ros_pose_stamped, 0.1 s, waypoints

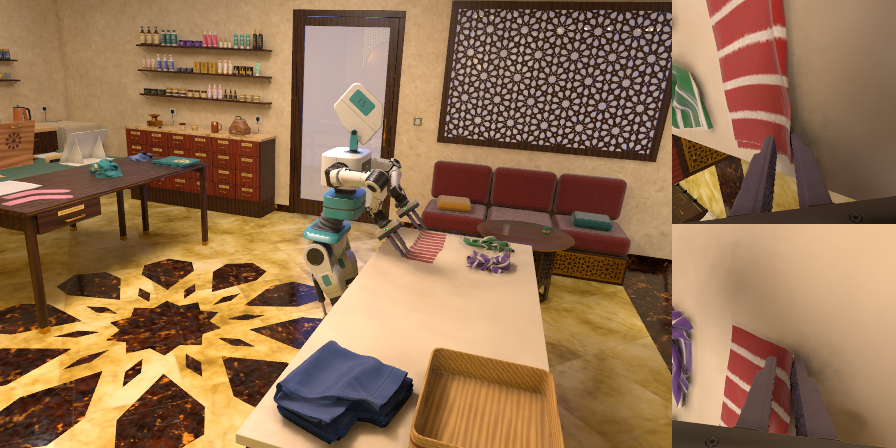R 417 -209 26, 66 -3 -75, -75 1 -66, 19. L 442 227 25, 67 -3 -74, -74 1 -67, 18. Base. Camera 716 -2445 857, -27 91 -30, 95 30 5
right_pose: {position: {x: 0.4173, y: -0.2088, z: 0.0256}, orientation: {x: -0.652, y: 0.670, z: -0.259, w: 0.241}}
right_gripper: {position: 0.0185}
left_pose: {position: {x: 0.4422, y: 0.2274, z: 0.0249}, orientation: {x: -0.653, y: 0.666, z: -0.262, w: 0.246}}
left_gripper: {position: 0.0185}
base: {forward: 0.0000, left: 0.0000, turn_left: 0.000}

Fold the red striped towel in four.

right_pose: {position: {x: 0.4151, y: -0.2092, z: 0.0277}, orientation: {x: -0.653, y: 0.670, z: -0.260, w: 0.241}}
left_pose: {position: {x: 0.4393, y: 0.2274, z: 0.0277}, orientation: {x: -0.654, y: 0.667, z: -0.260, w: 0.245}}
